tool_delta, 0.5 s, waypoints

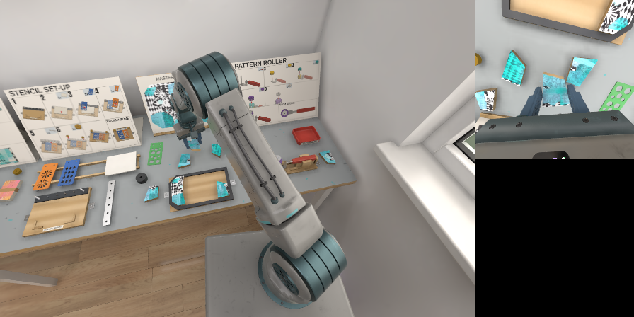R -189 689 568, -1 100 1, -87 -1 -49, 46. Base. Camera 1564, 0 82 58, 100 0 0

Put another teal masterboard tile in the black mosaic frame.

R631539510500501530498 B500500500
